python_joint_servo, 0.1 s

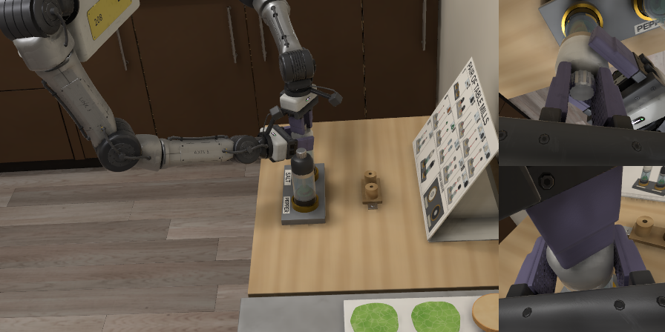R joints 9 -8 -39 62 -29 7 27, 473 153 982, 71 68 -18, 69 -72 0, 55. L joints 51 33 -84 92 56 -76 -138, 472 152 1020, 0 0 -100, -32 -95 0, 24. Torso joints 637. Base. Camera 998 -1519 2127, -31 76 -57, 95 30 -11
right.servo_j([0.149, -0.143, -0.685, 1.075, -0.503, 0.127, 0.468])
right.gripper.move(0.055)
left.servo_j([0.886, 0.576, -1.461, 1.601, 0.983, -1.326, -2.404])
left.gripper.move(0.024)
torso.move(0.637)
base.move(0.000, 0.000, 0.000)

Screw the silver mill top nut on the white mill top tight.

right.servo_j([0.158, -0.135, -0.700, 1.074, -0.498, 0.128, 0.480])
right.gripper.move(0.045)
left.servo_j([0.890, 0.577, -1.467, 1.601, 0.986, -1.322, -2.442])
left.gripper.move(0.000)
